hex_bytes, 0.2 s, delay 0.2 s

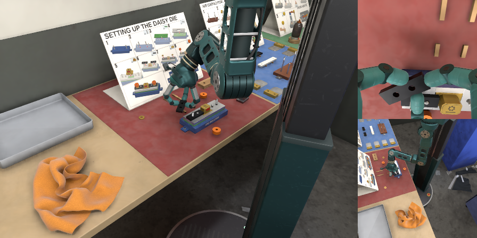R 32 594 894, -1 100 0, 96 1 28, 25, tips 0 -22 136, 17 10 135, -19 11 136. Base. Camera 656, 2 59 80, 100 -3 0

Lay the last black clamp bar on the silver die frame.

8649BB7C87F37FD9C6EDB800800800800800800800800800800800800
